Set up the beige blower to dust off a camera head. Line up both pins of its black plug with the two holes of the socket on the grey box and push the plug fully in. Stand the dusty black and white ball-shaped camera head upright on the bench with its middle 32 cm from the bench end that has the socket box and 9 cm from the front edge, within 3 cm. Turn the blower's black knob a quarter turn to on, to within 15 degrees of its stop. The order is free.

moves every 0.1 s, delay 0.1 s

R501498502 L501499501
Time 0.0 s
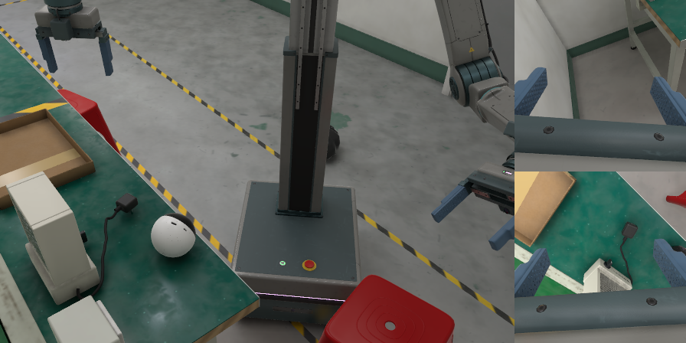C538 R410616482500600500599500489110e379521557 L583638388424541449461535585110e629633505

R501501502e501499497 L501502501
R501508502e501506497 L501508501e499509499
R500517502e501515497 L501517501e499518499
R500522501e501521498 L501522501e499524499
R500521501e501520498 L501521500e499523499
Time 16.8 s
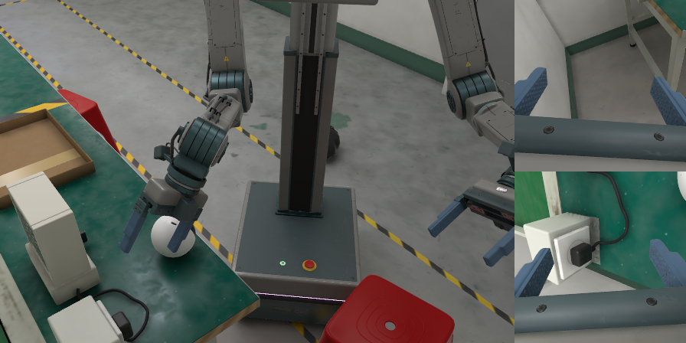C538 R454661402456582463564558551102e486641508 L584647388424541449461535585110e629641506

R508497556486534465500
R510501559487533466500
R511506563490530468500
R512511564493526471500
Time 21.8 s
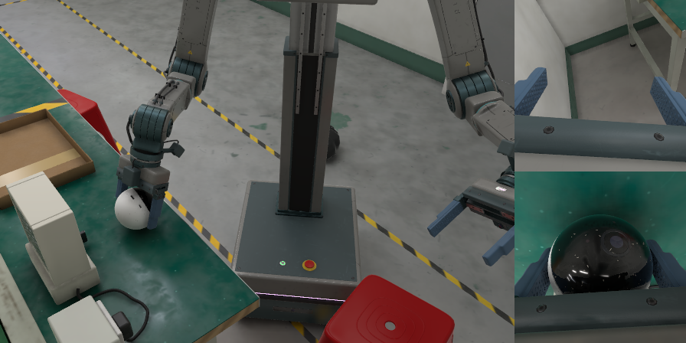C538 R434686446477591467581500441092e454653553 L583646388424541449461535585110e629641505

hold
hold
R500499501500500500519
hold
hold
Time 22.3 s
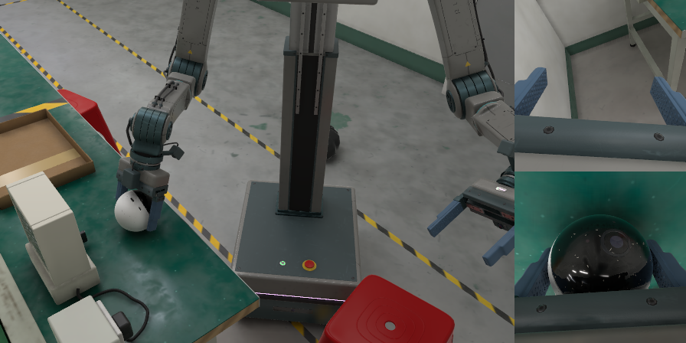C538 R434688446476591467581500441092e454653553 L583646388424541449461535585110e629641505

hold
R500496501
R499482500499501501500
R497466498497501502500
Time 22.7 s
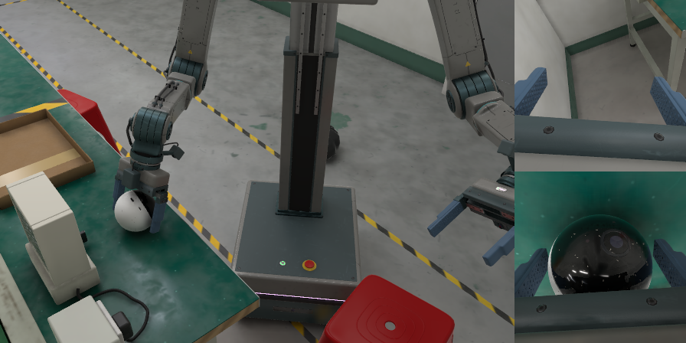C538 R434688446476592467581500441110e454653553 L583646388424541449461535585110e629641505

R494451496496503503500
R489447492496505503476
R478455484497510503500
R467469475498514502460
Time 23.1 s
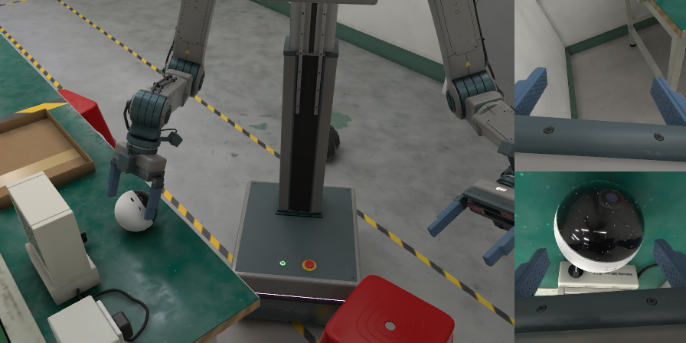C538 R432675445473590465579500439110e451652551 L583646388424541449461535585110e629641505

R461494471499516501460
R461515472501515499460
R467530476502511497460
R473532481503508497460
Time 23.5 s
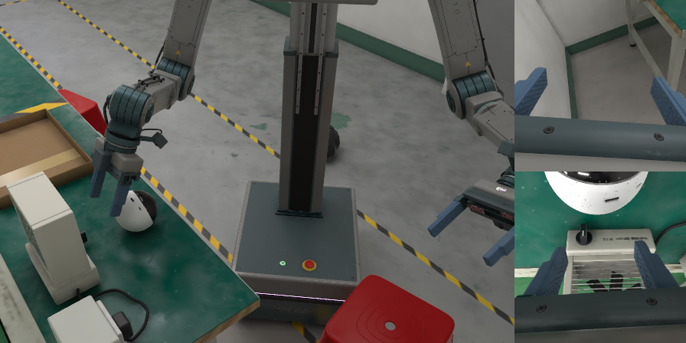C538 R421670436467589469568500427070e446649539 L583647388424541449461535585110e629641505

R483523489502505497460
R492512495
R498503499500501499460
R500500501500500500470
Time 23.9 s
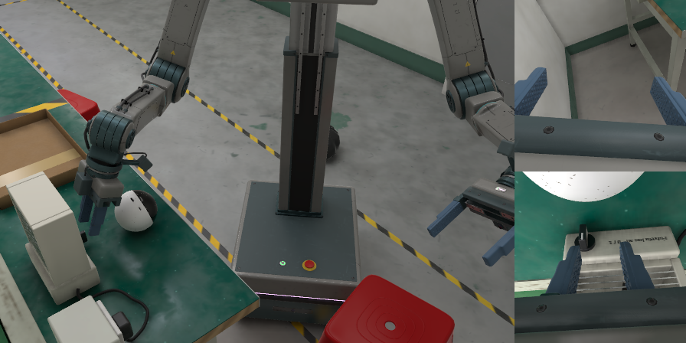C538 R414679431467591474562500422030e444646533 L583647388424541449461535585110e629641506

hold
R500499501
hold
hold
hold
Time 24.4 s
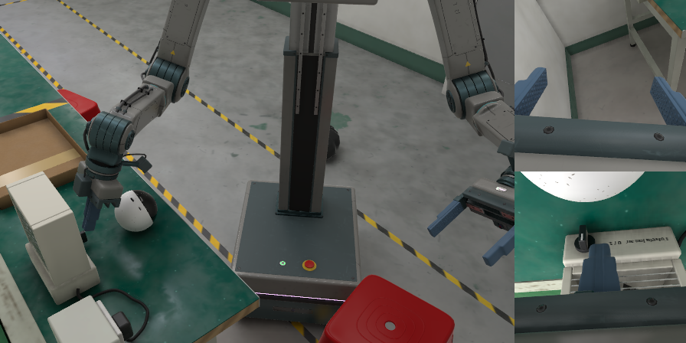C538 R414679431467591474562500422000e444646533 L583646388424541449461535585110e629641505

hold
R501498500
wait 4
R498504500
R497510499
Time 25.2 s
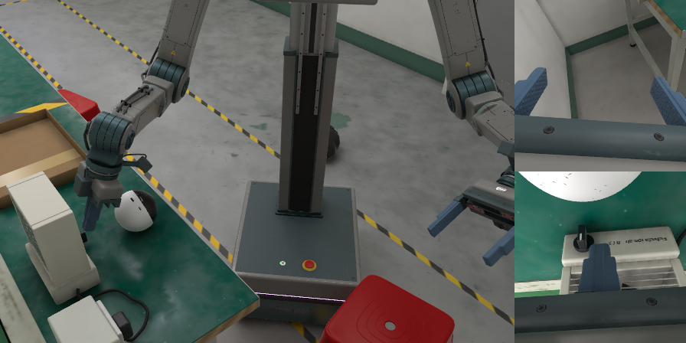C538 R414679430467591474562500422000e444646533 L583646388424541449461535585110e629641505

R495514499
R495515499
R494510502
R494506505
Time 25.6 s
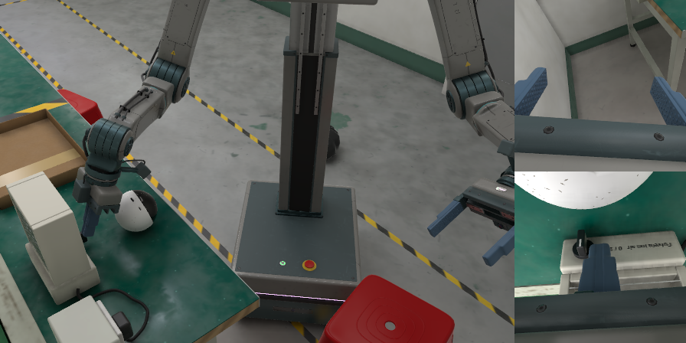C538 R413683430467591474562500422000e444646533 L583646388424541449461535585110e629641505

R494501507
R494499508
R494499508
R494500509500500501500
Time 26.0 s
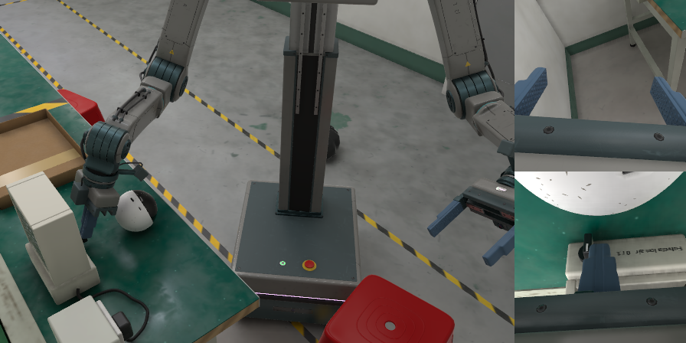C538 R411685431468591474562500422000e443646535 L583646388424541449461535585110e629641505

R494502509
R495503508
R496503505
R498502503
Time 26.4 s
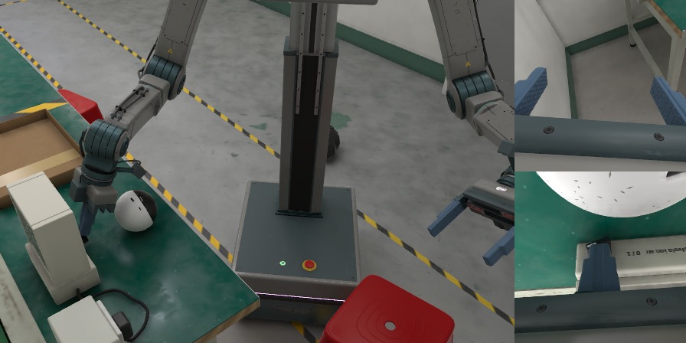C538 R409685434467591474562500422000e441646537 L583646388424541449461535585110e629641505

hold
hold
hold
R504482504499500501500
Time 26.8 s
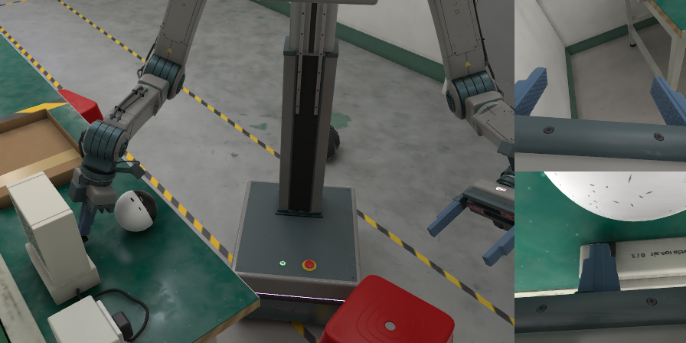C538 R409686434467591474562500422000e440646538 L583646388424541449461535585110e629641505

R508465507498500502540
R515447513496500504540
R521442518495500506540
R524443520495500507540
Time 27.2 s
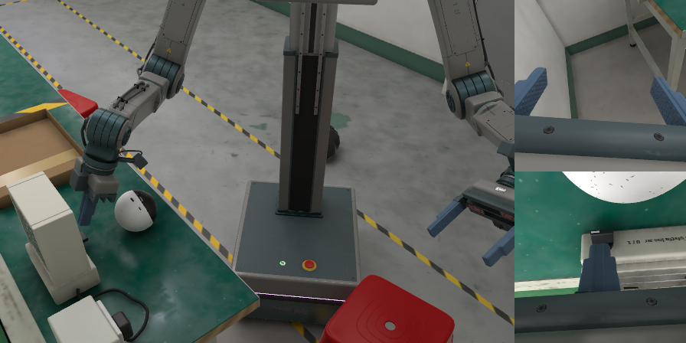C538 R411677436465589472563500422000e440646540 L583647388424541449461535585110e629641505

R523450519495500506540
R516466513497500504540
R508482507499500502525
hold
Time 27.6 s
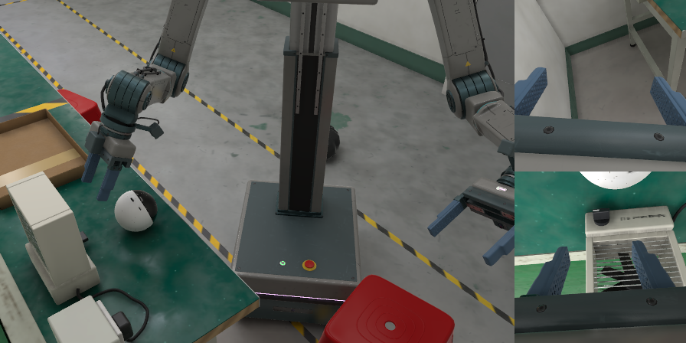C538 R418661442459585467563500422076e443648544 L584646388424541449461535585110e629641505

R500498501
hold
hold
hold
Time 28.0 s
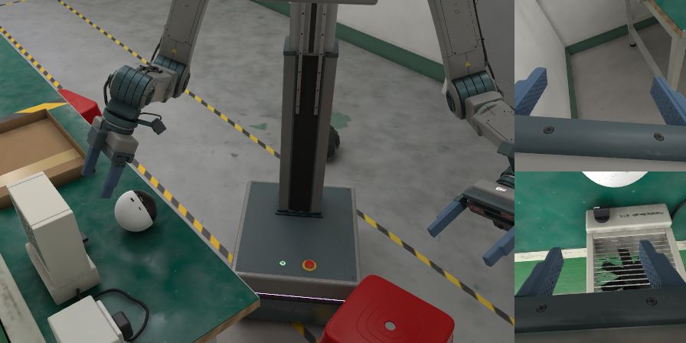C538 R419660442459585467563500422080e443649544 L583647388424541449461535585110e629641505

hold
hold
hold
hold
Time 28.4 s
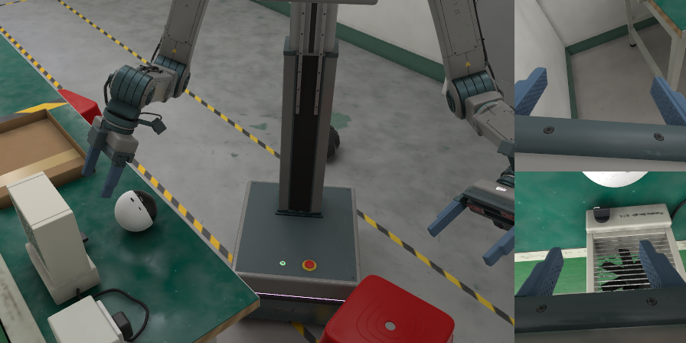C538 R419659442459585467563500422080e443649544 L583646388424541449461535585110e629641505

hold
hold
hold
hold
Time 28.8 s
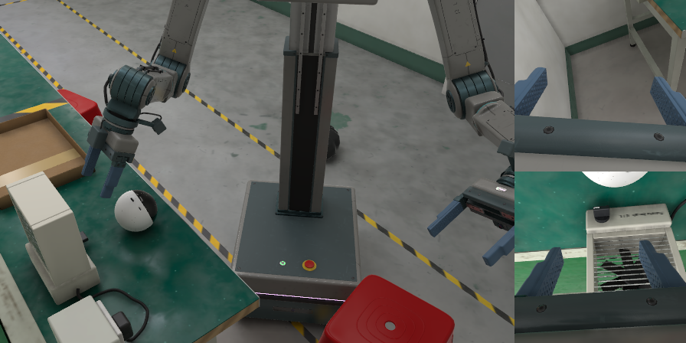C538 R419659442459585467563500422080e443649544 L583646388424541449461535585110e629641505

hold
hold
hold
hold
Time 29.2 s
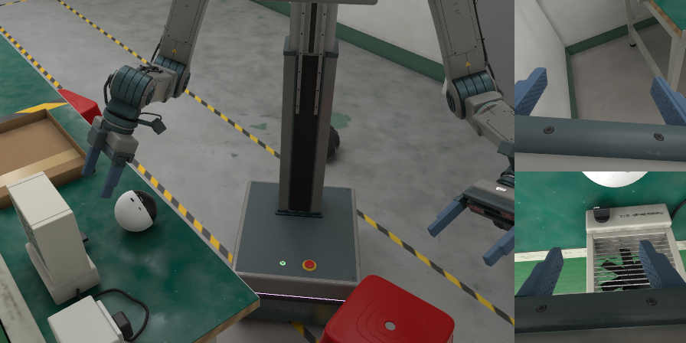C538 R419659442459585467563500422080e443649544 L583646388424541449461535585110e629641505

hold
hold
hold
hold
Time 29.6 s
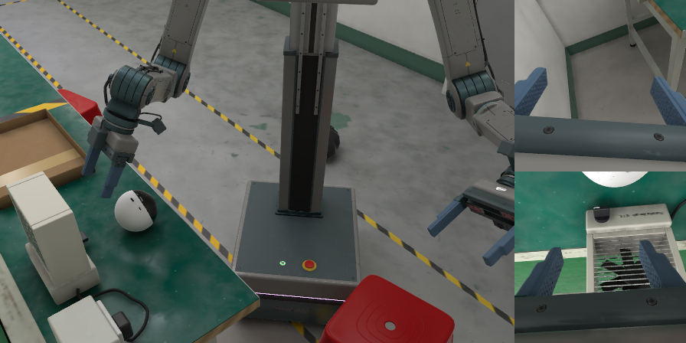C538 R419659442459585467563500422080e443649544 L583646388424541449461535585110e629641505

hold
hold
hold
hold
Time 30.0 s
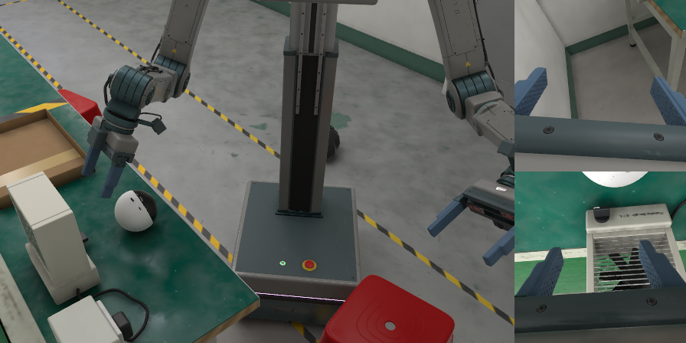C538 R419659442459585467563500422080e443649544 L583646388424541449461535585110e629641505

done
